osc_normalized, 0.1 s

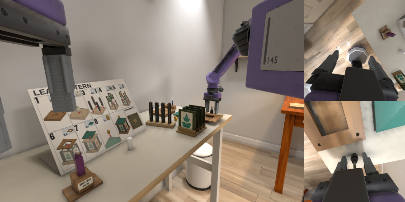R 47 -610 21, 0 0 -100, 67 -75 0, 49. L 560 175 276, 0 0 -100, 0 -100 0, 94. Base. Camera 442 328 319, -1 -98 -22, -100 2 -5

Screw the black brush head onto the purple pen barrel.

[0.000, 0.000, 0.000, 0.000, 0.000, 0.000, -0.04, 0.000, 0.000, 0.000, 0.000, 0.000, 0.000, -1.00, 0.000, 0.000, 0.000]
